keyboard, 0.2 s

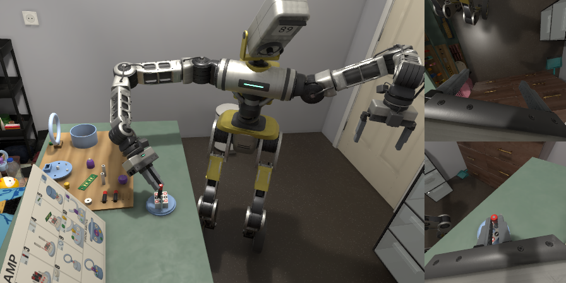R -118 696 751, 64 63 -44, -48 -12 -87, 13. L 538 465 753, 0 100 0, 98 0 -22, 110. Base. Camera 798, 5 56 83, 100 -9 0

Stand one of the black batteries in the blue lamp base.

R> d3 f8 s3 i4 e3 l4 x12
